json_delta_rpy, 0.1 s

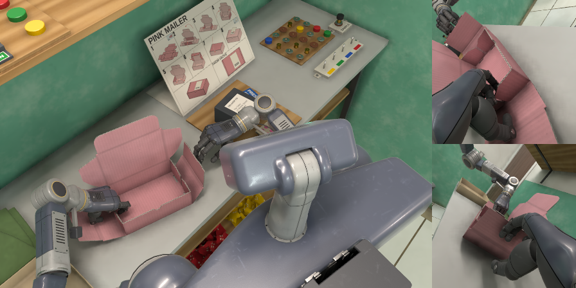R 471 -138 86, 6 57 -82, 9 81 58, 44, tips 15 17 124, 24 76 125, 6 76 125, -10 40 66, -22 39 59. L 497 182 28, 12 -2 -99, 18 98 0, 26, tips 16 -19 107, 16 -75 108, 6 -43 74, -9 -40 65, -22 -39 60. Base. Camera -184 289 1117, 52 -36 -78, -58 -81 -1

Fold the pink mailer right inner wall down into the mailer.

{"right": {"position": {"x": 1.6, "y": 15.4, "z": 0.9}, "rotation": {"roll": 0.8, "pitch": -0.1, "yaw": 0.1}}}
